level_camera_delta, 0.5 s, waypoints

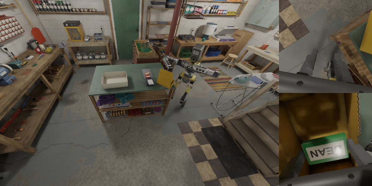R 467 982 1269, 0 100 0, 60 0 80, 89. L 733 923 1183, -15 97 -21, -80 0 60, 36. Base. Camera 1925, 2 72 70, 100 -3 0

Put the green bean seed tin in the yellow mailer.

R498560499499502500494 L500500500500500500500 B500500501
